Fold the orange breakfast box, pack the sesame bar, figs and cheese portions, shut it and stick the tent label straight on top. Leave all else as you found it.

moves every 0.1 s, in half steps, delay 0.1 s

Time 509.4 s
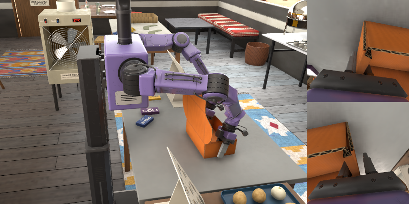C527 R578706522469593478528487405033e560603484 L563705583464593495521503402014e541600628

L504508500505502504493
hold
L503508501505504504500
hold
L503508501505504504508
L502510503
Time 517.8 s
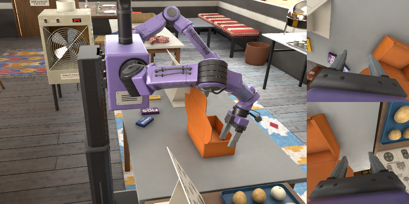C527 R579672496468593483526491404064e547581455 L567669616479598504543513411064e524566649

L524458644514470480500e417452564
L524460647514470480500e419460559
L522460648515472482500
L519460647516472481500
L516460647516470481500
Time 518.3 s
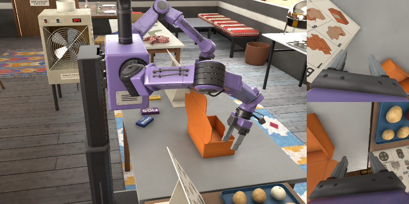C527 R580671493467593482526491404064e547581455 L571659648493599510564513424064e510560660

R504504500 L516462647515470479500
L517462651515470479500
L517462651515470479500e430490535
L517460651514470480500
L515460652515470482500
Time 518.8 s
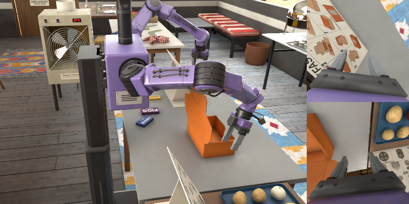C527 R580671493467593483526491404064e547581455 L574650681505598521581508442064e500560668

L515458652516470481500
L514462643516472481500
L513474602511482487500
L509488553
L506498517503498498500
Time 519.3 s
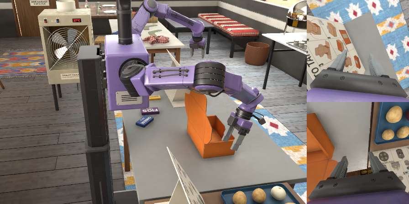C527 R580671493467593482526491404064e547581455 L575641709513594531591501459064e497562671

hold
hold
hold
hold
hold
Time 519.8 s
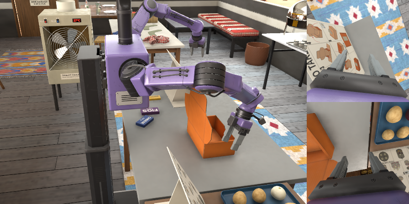C527 R580671493467593483526491404064e547581455 L575641710513594532592501460064e497562670

hold
L507502503
L508502505
hold
hold
hold
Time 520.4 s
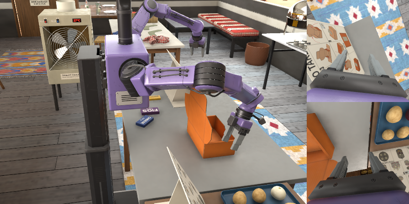C527 R580671493467593482526491404064e547581455 L576641710513594532592501460064e497562670

L507508446493508504509e466480502
L510514389485518509500e468474498
L512520346479528512500e473472493
L510520339479530512500e479472489
L509522338479530512500e486476488
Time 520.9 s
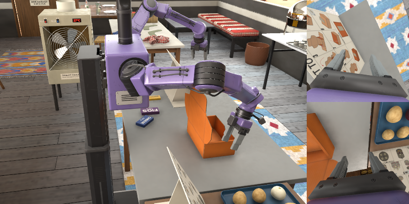C527 R580671493467593482526491404064e547581455 L577644687512597521585501448073e498560669

L509520338479528512500
L508520339477528512500
L507522342477528512500
L493528350479528512500
L476536365486526515500
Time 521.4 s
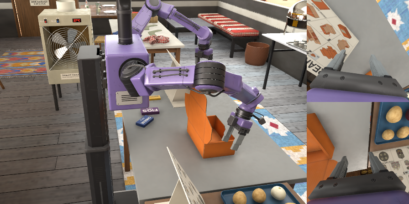C527 R580671493467593482526491404064e547581455 L577649652505600503572498431073e505558663

L444550392499522517500
L414562419512518521500e494470475
L388572439520514521500e495464468
L377576448522514522500e504464456
L373578453523514523500e516464441
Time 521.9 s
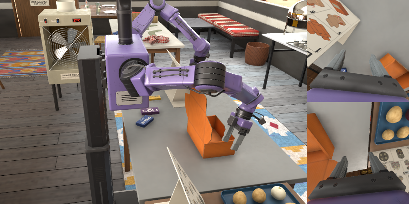C527 R579671493467593482526491404064e547581455 L558662632491599511561514422073e510555655

L374578455525514522500e529474429
L377576462525512522500e541484421
L381574476522514522500e542496426
L386574508504516514500
L394574541483520506500
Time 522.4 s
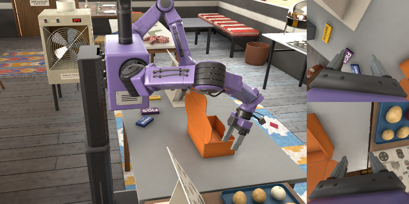C527 R580672493467593483526491404064e547581455 L530678626478593529548536420073e520555641

L402570569465522500500
L405568586460522499500
L410564594460522499500e397522628
L417556599461522498500
L435538612473522498500
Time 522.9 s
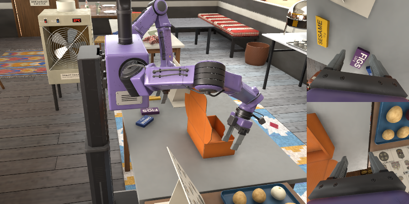C527 R580671493467593483526491404064e547581455 L508693644482598504533510406073e505562666

L453520627484522496500
L473502645493520497500e394480534
L486496651498518497500e392488530
L494518632501514497500
L497544603501512497500
